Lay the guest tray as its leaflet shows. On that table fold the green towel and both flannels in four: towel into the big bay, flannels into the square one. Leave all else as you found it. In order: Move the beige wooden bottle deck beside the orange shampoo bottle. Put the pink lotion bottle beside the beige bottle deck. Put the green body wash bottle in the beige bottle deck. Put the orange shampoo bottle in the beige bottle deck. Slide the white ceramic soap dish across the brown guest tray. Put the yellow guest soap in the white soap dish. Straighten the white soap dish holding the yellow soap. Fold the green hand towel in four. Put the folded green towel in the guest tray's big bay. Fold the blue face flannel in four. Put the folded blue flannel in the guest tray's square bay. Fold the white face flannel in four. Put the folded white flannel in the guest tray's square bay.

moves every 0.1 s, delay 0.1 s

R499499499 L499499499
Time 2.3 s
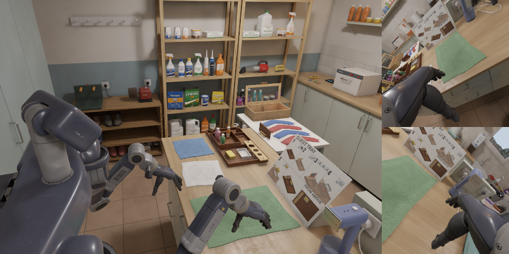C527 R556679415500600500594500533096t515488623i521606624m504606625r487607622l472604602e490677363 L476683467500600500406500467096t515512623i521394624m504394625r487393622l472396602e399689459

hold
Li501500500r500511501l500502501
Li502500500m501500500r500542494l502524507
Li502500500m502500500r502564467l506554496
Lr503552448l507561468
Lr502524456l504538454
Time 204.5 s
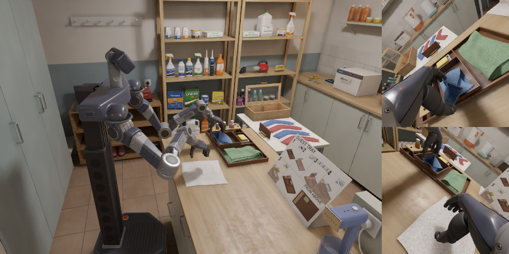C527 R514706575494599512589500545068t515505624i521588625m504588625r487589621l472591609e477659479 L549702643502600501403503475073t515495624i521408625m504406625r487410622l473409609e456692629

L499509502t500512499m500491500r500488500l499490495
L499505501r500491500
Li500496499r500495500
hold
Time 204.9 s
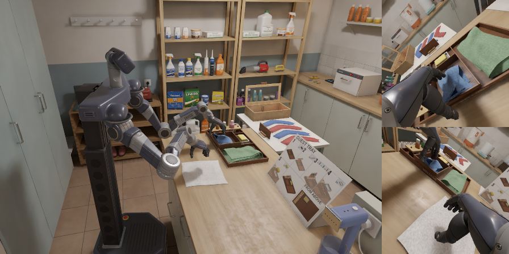C527 R513706575494599512589500545068t515505624i521588625m504588625r487589621l472591609e477659479 L549705644500600500403500475096t515509624i521399625m504397625r487396622l473402605e456692629

Ll499496498
hold
hold
hold
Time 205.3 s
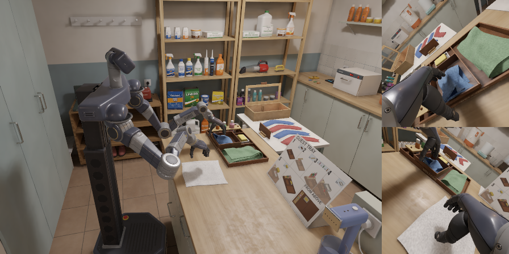C527 R513706575494599512589500545068t515505624i521588625m504588625r487589621l472591609e477659479 L549705644501600500403501475096t515510623i521396624m504396625r487395622l472398604e456692629

L489499499
L481498499
L483502501
L489508503
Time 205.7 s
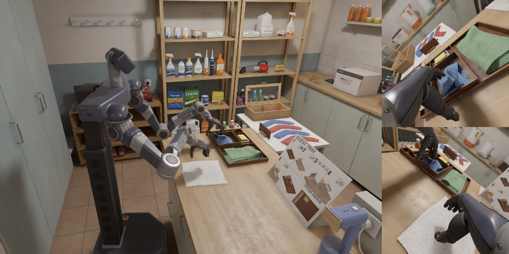C527 R513706575494599512589500545068t515505624i521588625m504588625r487589621l472591609e477659479 L544705644501600500403501475096t515511623i521396624m504396625r487395622l472397603e453694629

L495513505500500501500
L500515506
L501516506
L500515506
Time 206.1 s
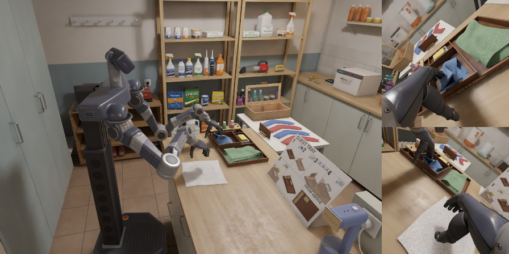C527 R514706575494599512589500545068t515505624i521588625m504588625r487589621l472591609e477659479 L543712646500600500403500475096t515511623i521396624m504396625r487395622l472397603e450696628

L500515506
L501515505
L504511505
L507507505
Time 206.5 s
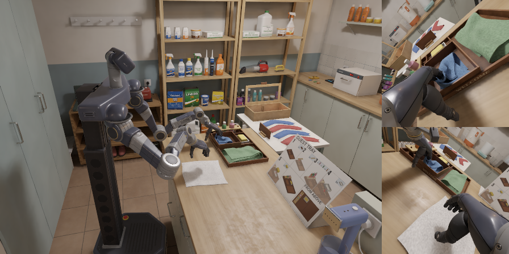C527 R513706575494599513589500545068t515505624i521588625m504588625r487589621l472591609e477659479 L544718649500600500403500475096t515511623i521396624m504396625r487395622l472397603e448697629

L509503505
L508500504
L504492501
L501483499
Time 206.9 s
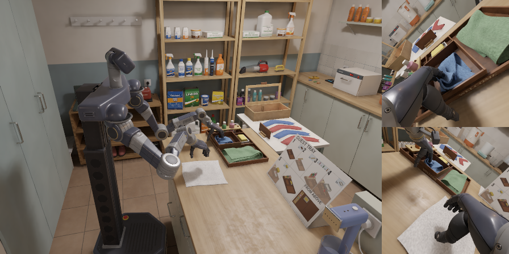C527 R513706575494599512589500545068t515505624i521588625m504588625r487589621l472591609e477659479 L547719651500600500403500475096t515511623i521396625m504396625r487395622l472397603e450696630

L500478498
L499479497
L499479498
L499478498
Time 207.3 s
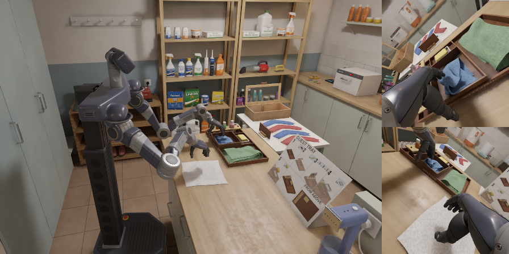C527 R513706575494599512589500545068t515505624i521588625m504588625r487589621l472591609e477659479 L548711650500600500403500475096t515511623i521396624m504396625r487395622l472397603e453694630

L498479498
L499480498
L499488499
hold
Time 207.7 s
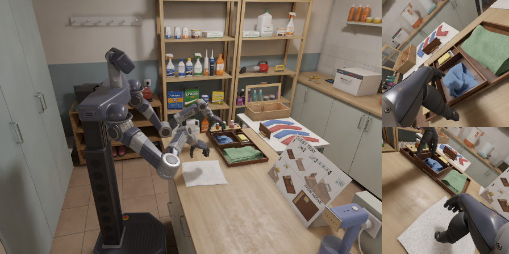C527 R513706575494599512589500545068t515505624i521588625m504588625r487589621l472591609e477659479 L548702649500600500403500475096t515511623i521396624m504396625r487395622l472397603e457691631

hold
L500499498501507500500t500495501i500505501m500504500r500503500l500503502
L502500495502513501500t500491501i500508501m500509500r500508500l500507503
L503500494502514501500m500511500r500511500l500508504
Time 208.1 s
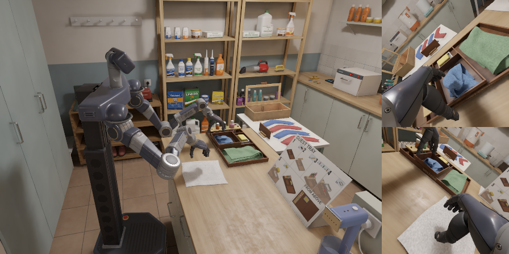C527 R513706575494599512589500545068t515505624i521588625m504588625r487589621l472591609e477659479 L548702649500600501402500482095t515508624i521399625m504398625r487397622l472399604e457691631

L503500494501515501500t500491500i500508500r500511500l500504502
L502500494502515501500t500495500i500504500m500505500r500510500l500502501
L502500495502514501500t500492500i500507500m500508500l501509502
L502500495502514501500i500511500m500511500r500504500l500510502
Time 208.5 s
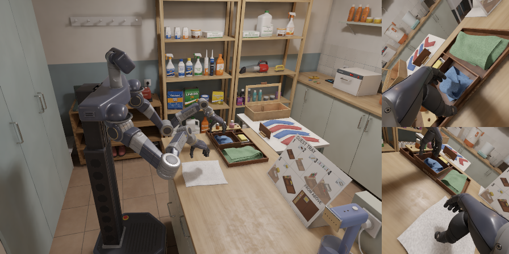C527 R513706575494599512589500545068t515505624i521588625m504588625r487589621l472591609e477659479 L549702646498600505400498504075t515498624i521407625m504408625r487410622l472405607e459689633

L502500494502515501500t500491500i500511500m500512500r500507500l500509501
L503499494502515501500t500489500i500511500m500510500r500511500l500506500
L503500494502514501500t500489500m500507500r500511500l500509500
L502500494502514501500t500490500i500510500m500505500r500511499l500506500
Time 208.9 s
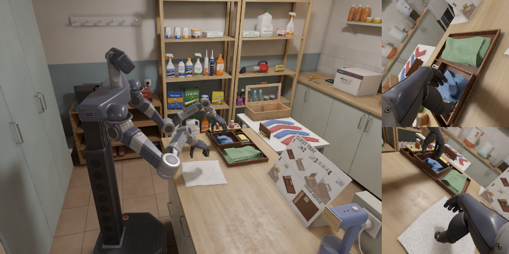C527 R513706575494599512589500545068t515505624i521588625m504588625r487589621l472591609e477659479 L551702644498600508404496526051t515487624i521421626m504422625r487420622l473418609e461687635

L502500494501515501500t500490500i500508500m500508500r500508499l500509500
L502500495501515501500t500490500i500511500m500511500r500506500
L502500495502514501500t500490500i500508500m500512500r500508500l500509500
L502500495502514501500t500489500i500506500m500511500r500511500l500511500
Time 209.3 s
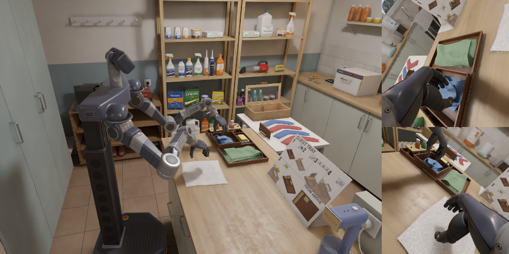C527 R513706575494599512589500545068t515505624i521588625m504588625r487589621l472591609e477659479 L552703642498599512412493547028t515475625i521432626m504432625r487430622l473427609e464684637

L501501495502514501500t500490500i500506500m500505500r500511500l500512500
L501505496502511501500t500496500i500506500m500505500r500505500l500505500
L501509498501507501500t500497500i500506500r500503500l500504500
L500513499t500496499i500503499
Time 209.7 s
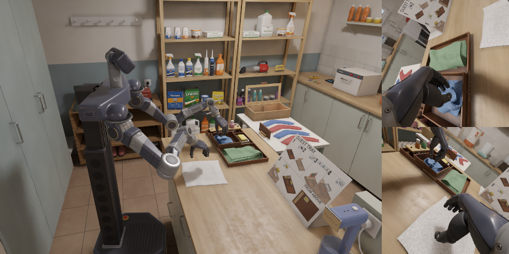C527 R513706575494599512589500545068t515505624i521588625m504588625r487589621l472591609e477659479 L554705640499599515423490563010t515466625i521440626m504441625r487441622l473438609e467681638

L499514501t501487496i500506498m500504499
L498513505t500499500i500501500m500501500
L497510508
L497505510
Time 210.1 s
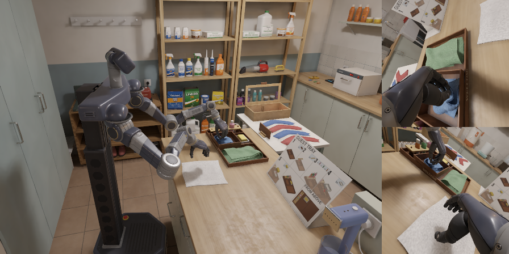C527 R513706575494599512589500545068t515505624i521588625m504588625r487589621l472591609e477659479 L554711642498599515424489564001t516459623i521444625m504444625r487442622l473440609e466681638

L498502512
L498502512
L497503512
L498503512
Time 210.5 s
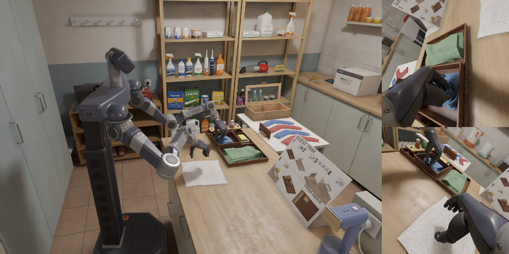C527 R513706575494599512589500545068t515505624i521588625m504588625r487589621l472591609e477659479 L553713647499599515423489563005t515463624i521443626m504443625r487442622l473440609e465681640

L498504511
L498505510
L499506510
L500507508
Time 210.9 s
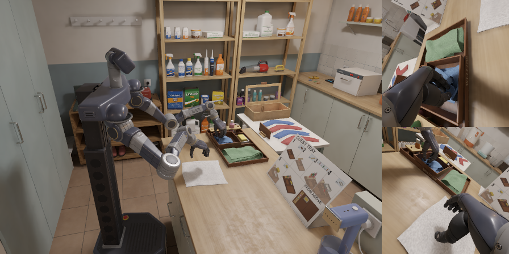C527 R513706575494599512589500545068t515505624i521588625m504588625r487589621l472591609e477659479 L553715652499599515423489563005t515463624i521443626m504443625r487442622l473440609e465681641

L501508505
L501508504
L502506504
L501496502
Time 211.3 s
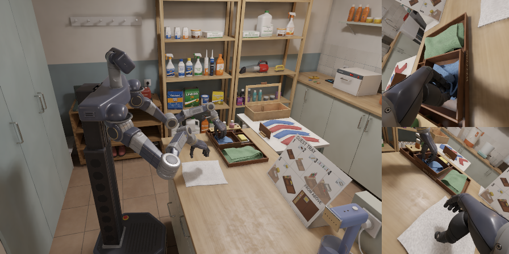C527 R513706575494599512589500545068t515505624i521588625m504588625r487589621l472591609e477659479 L554719654498599515423489564005t515463624i521443625m504443625r487442622l473440609e465680642

L501485500
L500480499
L500479497t500504500i500496500m500496500r500497500l500496500
L500478495
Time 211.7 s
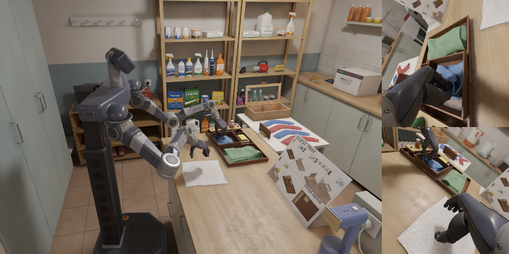C527 R514706575494599512589500545068t515505624i521588625m504588625r487589621l472591609e477659479 L554713655499599515423489563005t515463624i521443625m504443625r487442622l473440609e466678643

L500476493r500497500
L501476492t500505500i500495500m500495500r500495500l500496500
L501478492l500496500
L500486495
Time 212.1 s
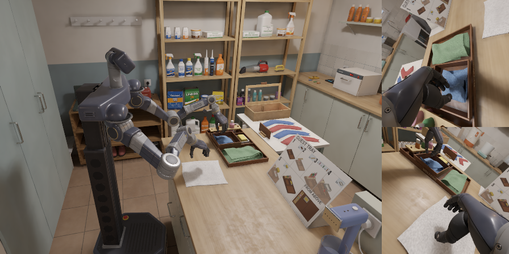C527 R513706575494599512589500545068t515505624i521588625m504588625r487589621l472591609e477659479 L555703652499599515423490563016t515469624i521437625m504437625r487437622l473435609e469676643

hold
hold
L499499500
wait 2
L498504498499506497500t500502500i500499500m500498500r500499500l500499500
L497509497497512494500t500504500i500497500m500497500r500497500l500497500
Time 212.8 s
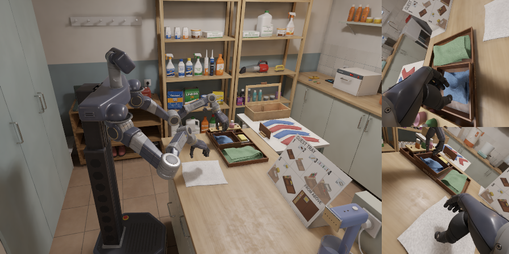C527 R513706575494599512589500545068t515505624i521588625m504588625r487589621l472591609e477659479 L555701651499599515423489563020t515470624i521435625m504435625r487435622l473433609e470675643

L496511498497514494500m500497500
L496511498497514494500t500504500i500497500m500497500r500497500l500497500
L497511497497513494500i500497500r500497500l500497500
L497511497497512494500t500502500i500497500m500497500
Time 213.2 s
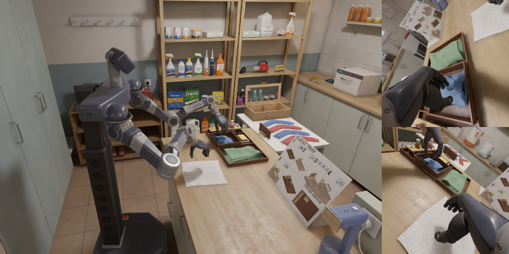C527 R513706575494599512589500545068t515505624i521588625m504588625r487589621l472591609e477659479 L555705650510599510437499578027t515474624i521432625m504432625r487432622l473430609e467677644

L497512498497510495500m500498500
L497512498498507497500t500501500
L498512499
L499513499
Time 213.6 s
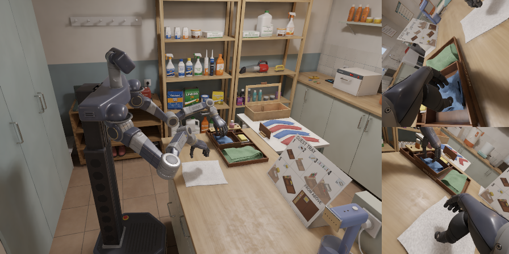C527 R513706575494599512589500545068t515505624i521588625m504588625r487589621l472591609e477659479 L554711649518598504450506586031t515476624i521430625m504429625r487430622l473428609e466678644

L499513499
L498513499
L498513499
L499512499t500503500i500497500m500497500r500497500l500496500
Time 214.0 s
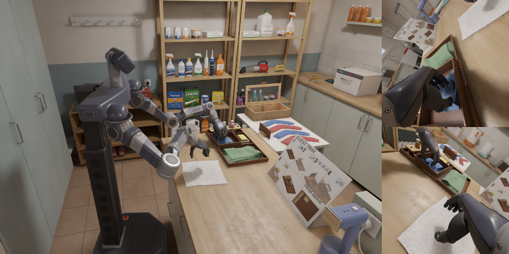C527 R513706575494599512589500545068t515505624i521588625m504588625r487589621l472591609e477659479 L554717649518598503450506586032t515476624i521430625m504429625r487430622l473428609e465679644

L500507499501502500500
L501502498502503499500t500505500i500496500m500497500r500496500l500496500
L502501497502504499500t500507500i500493500m500495500r500496500l500496500
L503502497501504500500t500507500i500492500
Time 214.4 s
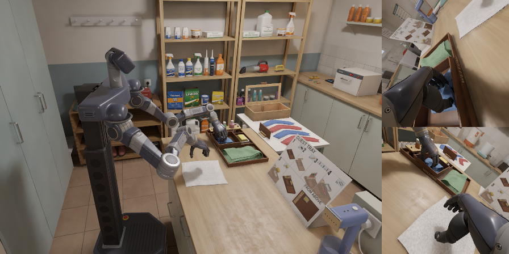C527 R513706575494599512589500545068t515505624i521588625m504588625r487589621l472591609e477659479 L555720649519598504452505588035t515479624i521429625m504427625r487426622l473424609e465679643

L503501497501504500500t499509500i501489500m500492500r500495500l500495500
L502501497502504500500t499508500i501490500m500493500
L502501496502504499500t498510500i501487500m500490500r500494500l500495500
L502501496502503499500t498508500i500488500m500492500
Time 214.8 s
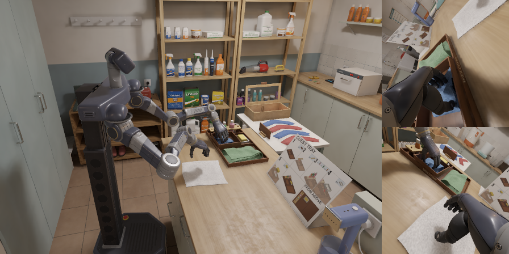C527 R513706575494599512589500545068t515505624i521588625m504588625r487589621l472591609e477659479 L556720648519598505457504590050t516487624i521422625m504420625r487421622l473419609e467677644

L502501497502504500500t498509499i500487500m500491500r500494500
L502501497502504500500t499508499i500489500m500492500r500494500l500495500
L502501497501504500500t499508500i500490500m500492500r500494500l500494500
L502501497501504500500t499508500i500490500m500492500r500493500l500493499
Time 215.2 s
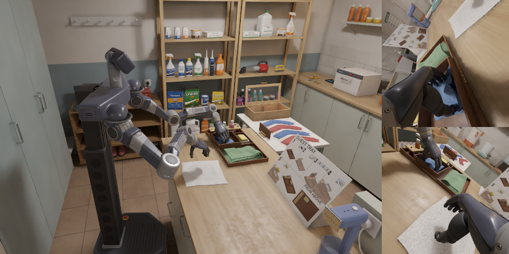C527 R513706575494599512589500545068t515505624i521588625m504588625r487589621l472591609e477659479 L557720647520598506462502593072t515497624i521409625m504410625r487415622l473414609e469675644

L502500497502504499500i500494500
L501498497502503499500t500499500i500499500m500498500r501500500l499500500
L500490498501500500500t501483501i500511501m500506500r500503500l500502501
L500482499500498501500t502466499i499520501m500511500r500503500
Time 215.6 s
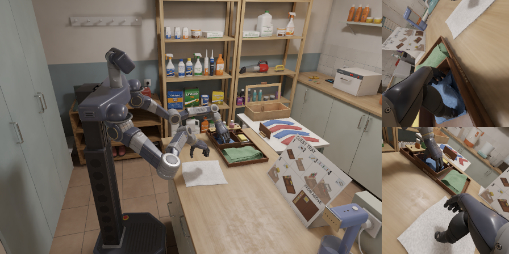C527 R513706575494599512589500545068t515505624i521588625m504588625r487589621l472591609e477659479 L559721646521597507467500595087t514504624i521400625m504403625r487409622l473408608e471673644

L499478499500497501500t503455493i499526500m500515499
L499477499500495501500t500510500i500498500m500499501r500497500l500497499
L497479500499493501500
L496482501498490502500t499519502i501498499m500504500r500508500l500506501
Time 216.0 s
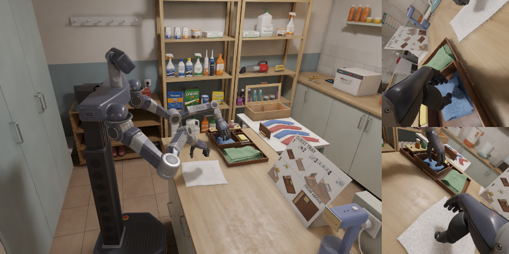C527 R513706575494599512589500545068t515505624i521588625m504588625r487589621l472591609e477659479 L559712645519598508463499593034t516468622i520422626m504416625r487411622l473409609e471672643

L496485502497486503500t499509499i500499499m500501499r500502500l500502501
L495486501497484504500t500504499i500498499m500499499r500499500l500499500
L494486501497483504500i500494500m500495500
L495487502497483504500t500502500i500498500r500498500
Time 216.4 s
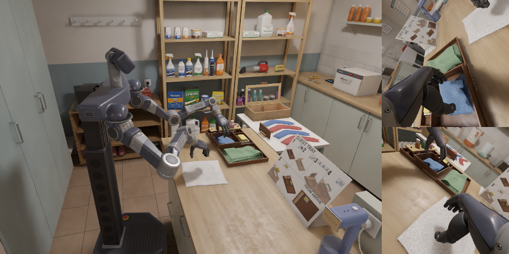C527 R513706575494599512589500545068t515505624i521588625m504588625r487589621l472591609e477659479 L557705646514599508445501584065t515494624i521413625m504413625r487412622l473410609e469675643

L495487502497483504500
L495487501497484504500e498502502
L496492501499491503500
L498497500500497501500
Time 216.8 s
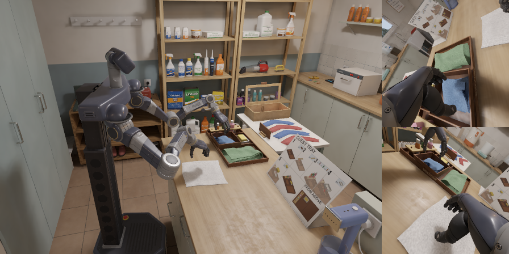C527 R513706575494599512589500545068t515505624i521588625m504588625r487589621l472591609e477659479 L555700647506600506426500567070t515496624i521411625m504411625r487410622l473408608e468677642

hold
L499500499
hold
hold
L498504499501507498500t500497500i500503500m500504500r500503500l500504501
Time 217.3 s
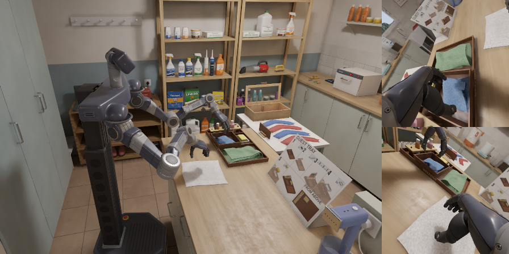C527 R513706575494599512589500545068t515505624i521588625m504588625r487589621l472591609e477659479 L555699647504600506424500565070t515496624i521411625m504411625r487410622l473408608e467677643

L497510498502513496500t500491500i500504500m500502500r500506500l500506501
L497512498502515495500t500496500m500503500r500502500
L497511498502516494500t500495500i500505500m500505500r500505500l500505500
L497511498502515494500t500496500i500505500r500505500l500505500
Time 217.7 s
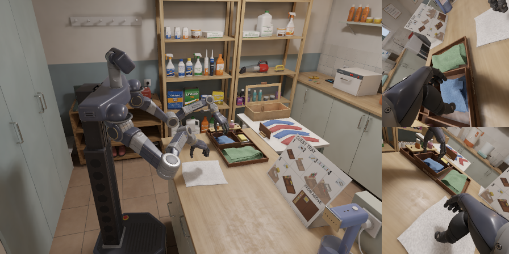C527 R513706575494599512589500545068t515505624i521588625m504588625r487589621l472591609e477659479 L555703647510599507435502576061t515490624i521414625m504413625r487414622l473414609e467678643

L497511497502515495500i500505500m500505500l500505500
L498512498502514496500t500496500i500505500m500505500r500505500l499504500
L498512498502511496500t500496500i500505500m500505500r500505500
L498513499501506498500t500498500i500501500m500501500
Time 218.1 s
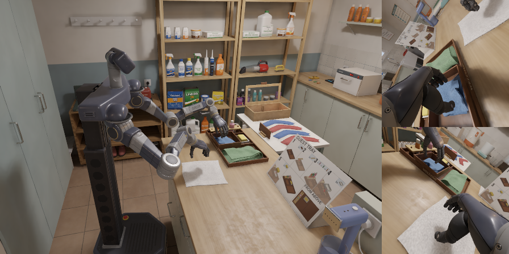C527 R513706575494599512589500545068t515505624i521588625m504588625r487589621l472591609e477659479 L554708646519598506454503589051t515486624i521420625m504419625r487420622l473420609e466678644

L498514499t501487498i500507499m500503499
L498515499t500499500i500501500m500502500
L499515499t500492499i500505500m500504500
L499514499t499505501i500498501m500501501
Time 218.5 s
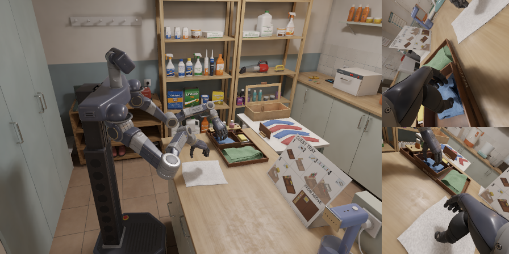C527 R513706575494599512589500545068t515505624i521588625m504588625r487589621l472591609e477659479 L554715646521597506459503591038t516478624i521426625m504423625r487423622l472421609e465680644

L499513499501500499500t499507500i500495500m500497500r500497500l500497500
L499508499t500509501
L500503498501501500500l500498500
L501502497501502500500t500509500i500491500m500496500r500496500l500497500
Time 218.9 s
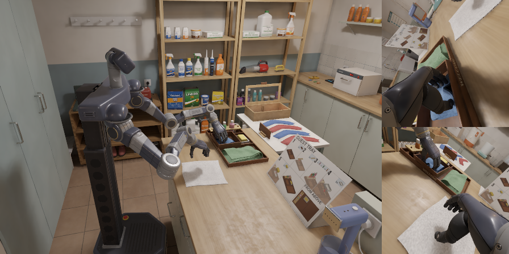C527 R513706575494599512589500545068t515505624i521588625m504588625r487589621l472591609e477659479 L554720646522597507459503591044t515483624i521425625m504422625r487421622l472419609e464681643

L501502497502502500500t500508500r500497500
L501502497t500511499i501487500m500493500r500494500l501495500
L501502497501501501500t500508500m500495500r500497500l500497500
L501502497501502501500t500511500i501486500m500491501r500494500l501497500
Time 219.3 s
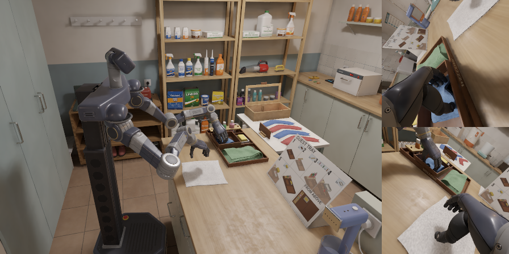C527 R513706575494599512589500545068t515505624i521588625m504588625r487589621l472591609e477659479 L555720645523597508461501592057t515491624i521418625m504418625r487417622l472415609e465680643

L501501497502502500500i500489500m500492501l500496499
L501501497502502500500t500510499i500488499m500489500r500494500l500494498
L500499497m500491499l500496499
L500490498500499501500t500501500i500498500m500497500r500499500l500499500
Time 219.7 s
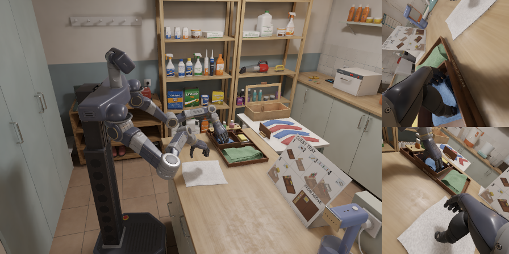C527 R513706575494599512589500545068t515505624i521588625m504588625r487589621l472591609e477659479 L556721644522597509464499593080t515501624i521404625m504409626r487411622l473409608e466679643

L499480499499497501500t500487501i500509501m500505500r500504500l500504501
L499474499499496501500t501473501i499517502m500511500
L498475498499495502500t501472499i499517501m500510499
L497479497498491503500t500505500i500499500m500499500r500496500l500496499
